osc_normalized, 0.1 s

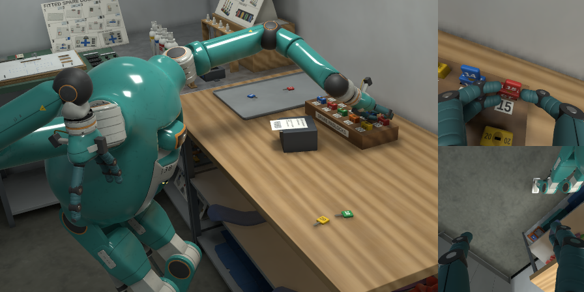R 203 -464 254, 0 0 -100, 0 100 0, 126, tips 0 -75 146, 12 74 147, -12 74 147. L 701 430 75, 56 53 -63, 79 -58 21, 28, tips 0 23 130, 12 -22 131, -12 -22 131. Base. Camera 807 -1254 818, -34 83 -45, 94 34 -8

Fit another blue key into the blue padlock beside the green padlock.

[0.000, 0.000, 0.000, 0.000, 0.000, 0.000, -1.00, 0.000, 0.000, 0.000, 0.000, 0.000, 0.000, 0.000, 0.000, 0.000, -0.017, 0.013, 0.077, -0.015, -0.013, 0.013, 0.52, 0.000, 0.010, 0.000, 0.000, -0.012, 0.001, 0.000, -0.011, -0.001, 0.000, 0.000, 0.000]
